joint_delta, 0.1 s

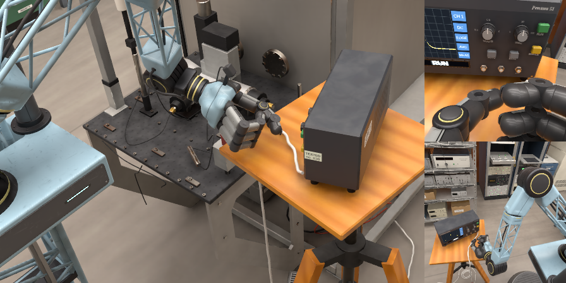R joints -59 44 32 129 68 -83 70, 336 562 69, 88 28 -38, 30 -95 0, 0, tips 0 0 176, 30 14 132, 0 15 132, -30 14 132. Torso joints 582. Camera 966 -169 854, -58 50 -64, 73 68 -12

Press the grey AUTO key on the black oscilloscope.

R512492497485493517479500t500500500i500500500m500500500r500500500
